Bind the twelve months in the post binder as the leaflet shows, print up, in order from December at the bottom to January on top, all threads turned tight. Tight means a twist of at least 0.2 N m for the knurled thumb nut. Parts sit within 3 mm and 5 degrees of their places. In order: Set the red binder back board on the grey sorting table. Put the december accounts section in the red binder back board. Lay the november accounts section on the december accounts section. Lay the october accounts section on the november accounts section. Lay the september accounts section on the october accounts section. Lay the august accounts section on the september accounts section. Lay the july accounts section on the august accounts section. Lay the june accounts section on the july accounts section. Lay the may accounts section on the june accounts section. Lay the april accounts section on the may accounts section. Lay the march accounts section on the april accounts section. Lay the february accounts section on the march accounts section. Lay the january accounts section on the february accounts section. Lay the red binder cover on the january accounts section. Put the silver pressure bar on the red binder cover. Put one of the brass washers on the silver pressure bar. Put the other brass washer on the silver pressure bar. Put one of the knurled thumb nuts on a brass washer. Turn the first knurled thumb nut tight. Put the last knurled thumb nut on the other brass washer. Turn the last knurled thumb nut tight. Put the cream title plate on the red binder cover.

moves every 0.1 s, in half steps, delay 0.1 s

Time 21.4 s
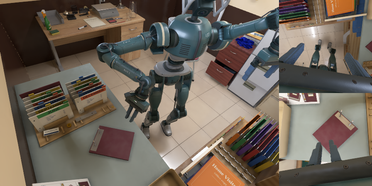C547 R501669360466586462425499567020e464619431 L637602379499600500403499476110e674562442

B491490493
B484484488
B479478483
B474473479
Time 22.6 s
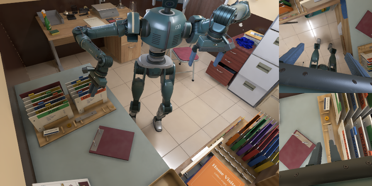C547 R443669401460586468438500578020e421619475 L579602397500600500400500493110e629562452

B483482486
B489488491
B495494496
hold
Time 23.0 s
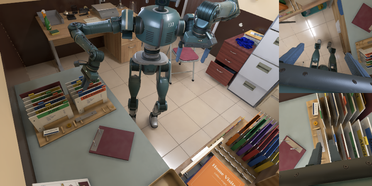C547 R431669411459586470441500580020e411619488 L567602402500600500400500496110e618562456

hold
hold
hold
R501546502
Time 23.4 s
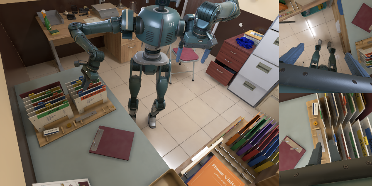C547 R432669411459586470441500580020e410619488 L568602401499600500400499496110e617562456

R503588503499498498500
R503588503
R502560501
R502540501
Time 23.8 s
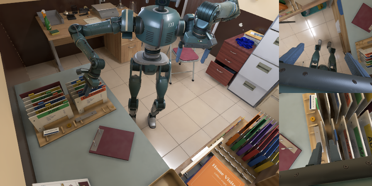C547 R432684411460586470440500580020e411622488 L568602401499600500400499496110e617562456

R500530500500500500480
R500516500
hold
hold
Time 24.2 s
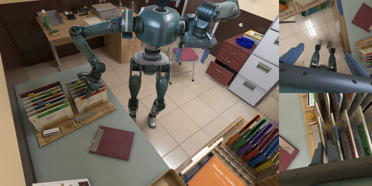C547 R432689412460586470440500580007e411624487 L568602401499600500400499496110e617562456

hold
hold
R500496500
R500486500
R500474500
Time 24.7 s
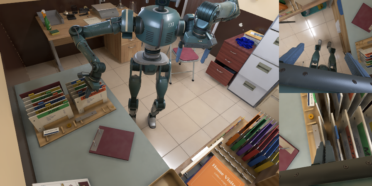C547 R432688412460586470440500580003e411624487 L568602401499600500400499496110e617562456

R500460500
R500450500
R500438500
R500426500
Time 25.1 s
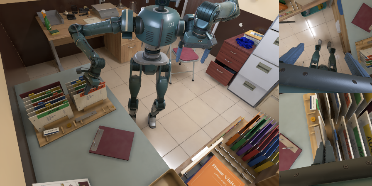C547 R432679412460586470440500580003e410622488 L568602401499600500400499496110e617562456

R500406500
R500388500
R500378500
R504382499498504499500
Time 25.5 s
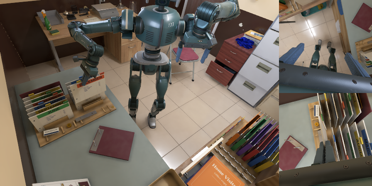C547 R432658412460586470440500580003e410618489 L568602401499600500400499496110e617562456

R512420490484514494500
R522464481468526490500
R539502468457534489500
R554522458453536488500e514518463
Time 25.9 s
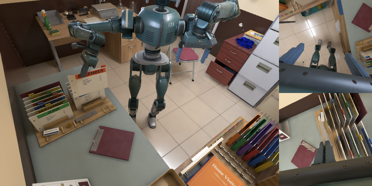C547 R435644409459583461451516586003e411616486 L568602401499600500400499496110e617562456

R568536447451534489500
R575542441449534489500
R576552439447532490500
R576556437445530491500
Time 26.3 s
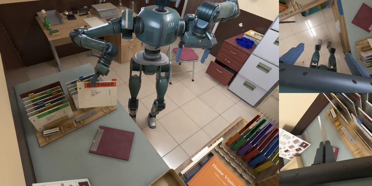C547 R450652398453569445476550583003e415623475 L568602401499600500400499496110e617562456

R575564433445528491500
R568568433445526491500
R562576433443524491500
R554582433441520492500
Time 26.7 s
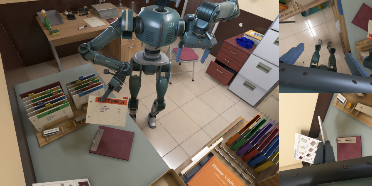C547 R465666383444547432496581559003e429639461 L568602401499600500400499496110e617562456

R539586439443516491500
R525586447448514492500
R507574460456510492500
R499564473462506492500
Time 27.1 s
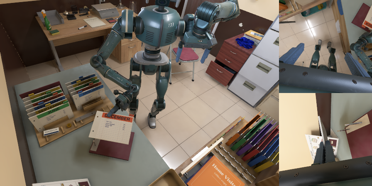C547 R473683371437522425508597523003e446654455 L568602401499600500400499496110e617562456

R493552483469504494500
R491542492478502496500
R493522498489502497500
R496508499
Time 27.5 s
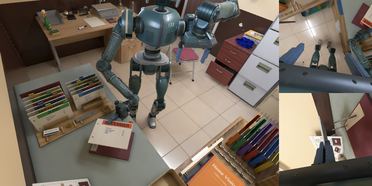C547 R472693368436510424512599502003e455661456 L568602401499600500400499496110e617562456

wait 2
R500498500
hold
R500498500498500501500
hold
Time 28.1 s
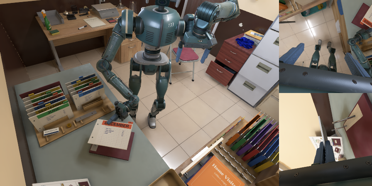C547 R472694367436510424513599502003e455662456 L568602401499600500400499496110e617562456

hold
hold
R500504500
R500508500
R500510500499500498500
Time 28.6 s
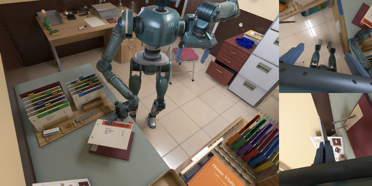C547 R472694367436509424512599502003e455662456 L568602401499600500400499496110e617562456

R500508500
R500508500e505496495
R502510499
R501510498498500499500
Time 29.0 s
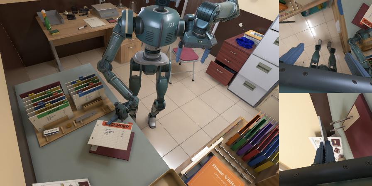C547 R471696367436510424513599502003e456662456 L568602401499600500400499496110e617562456

R502510499
R500510500
R500510500
R500510500
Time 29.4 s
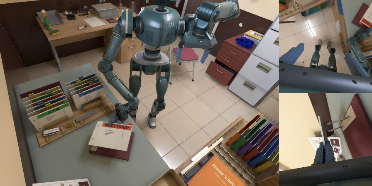C547 R472698367436510424514599501003e457662456 L568602401499600500400499496110e617562456

R500510500
R500510500
R500510500
R500510500
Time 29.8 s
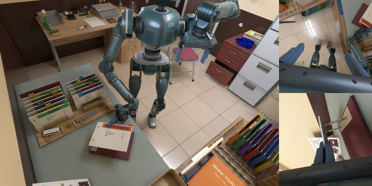C547 R472700367436509424514599501003e459663456 L568602401499600500400499496110e617562456

R500510500
R500512500
R500512500
R500510500
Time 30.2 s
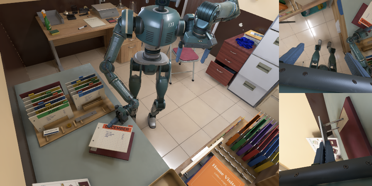C547 R472703367436509424514599501003e460664456 L568602401499600500400499496110e617562456

R501510502
R501510502
R500508500
R500504500
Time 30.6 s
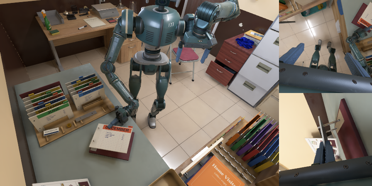C547 R472705367436509424514599501003e461665457 L568602401499600500400499496110e617562456

R500502500
hold
hold
R500500500500500500540
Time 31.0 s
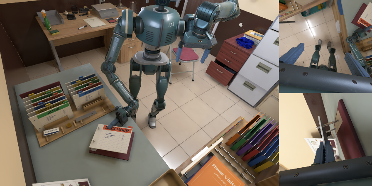C547 R472706367436510424514599501003e462665457 L568602401499600500400499496110e617562456

R500498500500500500540
R500498500500500500540
R500500500500500500540
R500500500500500500540
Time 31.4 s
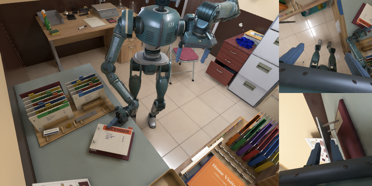C547 R472706367436510424514599501031e462665457 L568602401499600500400499496110e617562456

R500500500500500500540
R500500500500500500539
hold
hold
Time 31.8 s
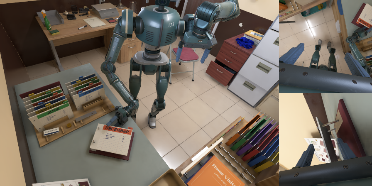C547 R472706367436510424514599501067e462665457 L568602401499600500400499496110e617562456

hold
hold
hold
R502500501
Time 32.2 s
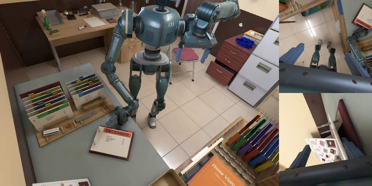C547 R472706367436510424514599501084e462665457 L568602401499600500400499496110e617562456

R523498514
R546496529
R561494541
R560492541502500499500
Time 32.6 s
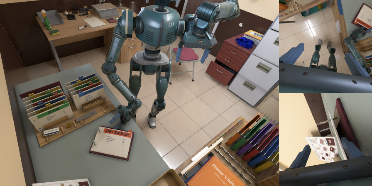C547 R478705371436510424514599501084e463666457 L568602401499600500400499496110e617562456

R527478523514504506500
R484462501531508514460
R443452483547508518460e454458478
R419450477555506520460e438446478
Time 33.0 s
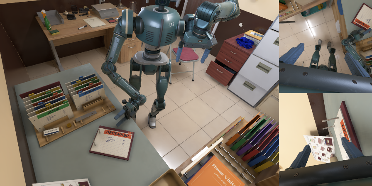C547 R481700375433517428508598516078e463666457 L568602401499600500400499496110e617562456

R399450475559500517460e426440488
R390456477558496515460e421440500
R382458481557490511464e419436508
R382462486557486509500e423438516
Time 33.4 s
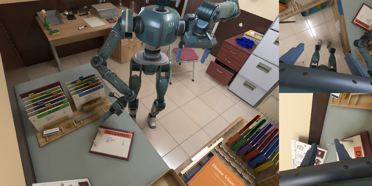C547 R459689370430537439495583556042e448654454 L568602401499600500400499496110e617562456

R381464492552484506500e427438523
R379468499549482505500
R379470505547480503500
R378472510544478502500
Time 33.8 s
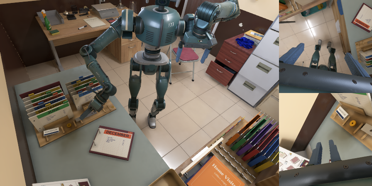C547 R433682368435556448483556581020e432640459 L568602401499600500400499496110e617562456

R378474516542476501500
R380476524539476499500
R382480531537476498500
R382482540534476496500
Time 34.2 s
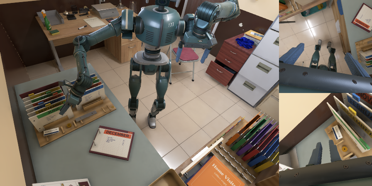C547 R407676372443570456468530590020e421630467 L568602401499600500400499496110e617562456

R385484547530476498500
R387486555529476498500
R397492562528476496500
R408498564526476495500
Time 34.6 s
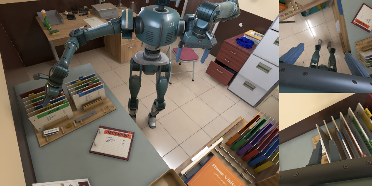C547 R383673383452580464453511588020e415624476 L568602401499600500400499496110e617562456

R428506556522478496500
R449512546518482497500
R475510528512488499500
R491504511
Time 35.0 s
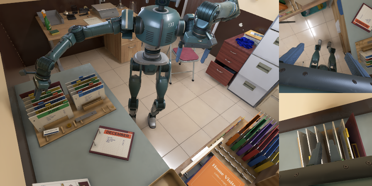C547 R369675394459586470441501581020e412621482 L568602401499600500400499496110e617562456

R500500500
hold
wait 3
R500502500
hold
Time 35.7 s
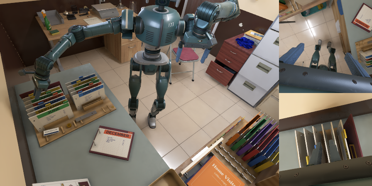C547 R369675394459586470440500580020e412621482 L568602401499600500400499496110e617562456

hold
hold
R501522498
R501544496498500499500
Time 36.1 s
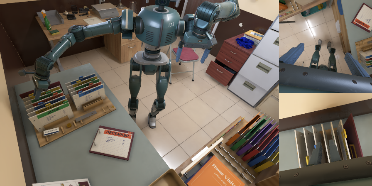C547 R369675394459586470440500580020e412621482 L568602401499600500400499496110e617562456

R501552496
R499546498
R500538500
R500530500500500500480
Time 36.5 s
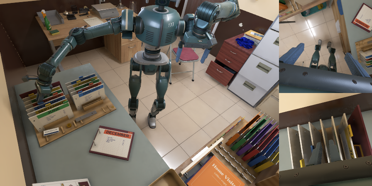C547 R369686393460586469440501580020e413624481 L568602401499600500400499496110e617562456

R500516500
R500506500
hold
hold
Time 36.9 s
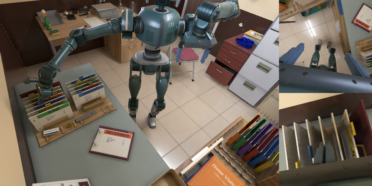C547 R369689393460586469440501580004e414626480 L568602401499600500400499496110e617562456

hold
R500498500
R500486500
R500472500
R500458500
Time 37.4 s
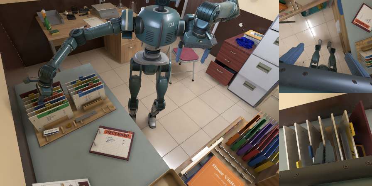C547 R369687393460586469440501580003e414625480 L568602401499600500400499496110e617562456

R502450499
R500438500e493474506
R500424500
R502404499
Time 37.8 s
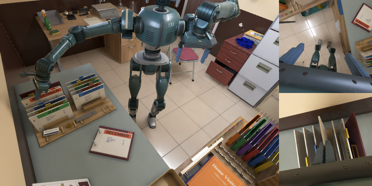C547 R369675393460586469440501580003e413621481 L568602401499600500400499496110e617562456

R500384500
R500374500
R508378498498502501500
R544406486490514501500
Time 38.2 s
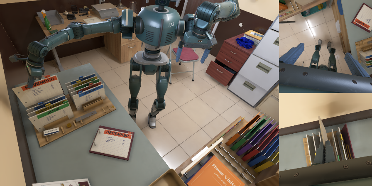C547 R369651393460586469440501580003e412616482 L568602401499600500400499496110e617561456

R582442475480524504500
R607478467476528505500
R617502467474528503500
R623520465473528501500
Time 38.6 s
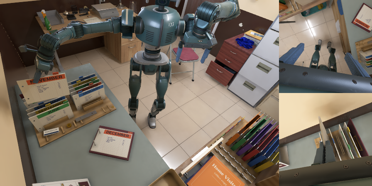C547 R387640388452580465454512588003e412615481 L568602401499600500400499496110e617561456

R621528466471528502500e514514469
R620534468467528501500
R618538469465528500500
R617546471462528498500
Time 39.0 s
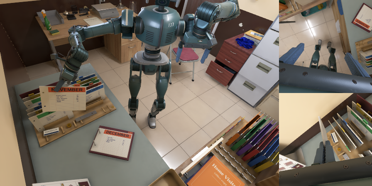C547 R413646381443571458473532591003e415618474 L568602401499600500400499496110e617562456

R613552472460526499500
R611558473456524498500
R607562474451524497500
R604568477447522496500
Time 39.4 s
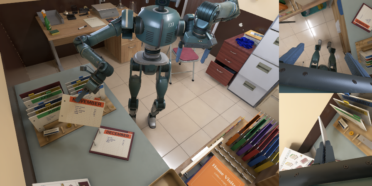C547 R437658376435557450490559580003e424627463 L568602401499600500400499496110e617562456

R600572478443518496500
R594578480440514494500
R588582479439510490500
R576584483438502488500e568566489
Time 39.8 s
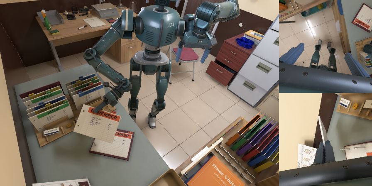C547 R458674371430536439502587550003e438643454 L568602401499600500400499496110e617562456

R563582486443498489500e560558500
R547572491453494488500e550550507
R531560493463492488500e538538508
R517552495470490490500
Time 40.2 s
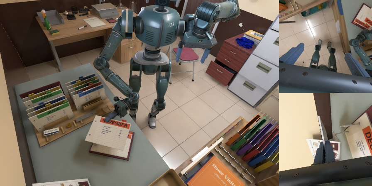C547 R470690368433517428509599514003e452656453 L568602401499600500400499496110e617562456

R510542497477492492500
R504522499488496495500
hold
hold
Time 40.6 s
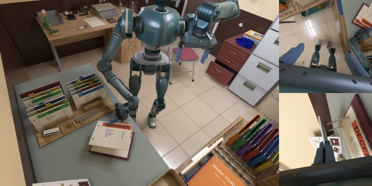C547 R472698367437510423514599501003e456661455 L568602401499600500400499496110e617562456

hold
hold
R500500500498500501500
R498498499
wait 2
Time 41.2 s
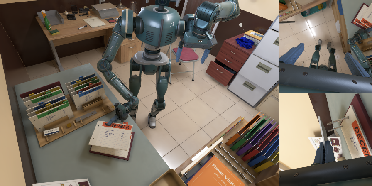C547 R472698367437510423514599501003e456661455 L568602401499600500400499496110e617562456

hold
R500500500
R500504500
R502508499500502500500
R502508499
